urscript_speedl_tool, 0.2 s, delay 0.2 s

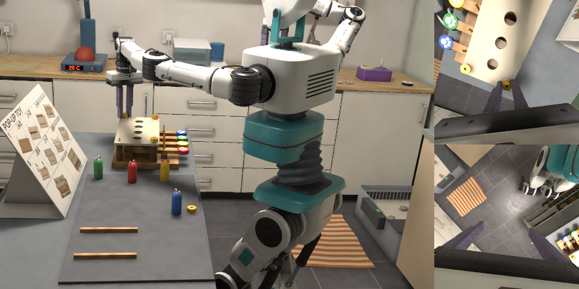R 253 382 2084, 0 100 0, -63 0 -78, 128. L -310 583 1844, -1 100 0, -79 -1 -61, 25. Base. Camera 693, 2 35 94, 100 -7 0

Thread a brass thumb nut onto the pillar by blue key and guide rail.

speedl(in_tool([0.000, 0.000, 0.000, 0.00, 0.00, 0.00]), a=5) # right
rq_move(0) # right
speedl(in_tool([0.000, 0.000, 0.000, 0.00, 0.00, 0.00]), a=5) # left
rq_move(186) # left
set_base([0.000, 0.000, 0.00])
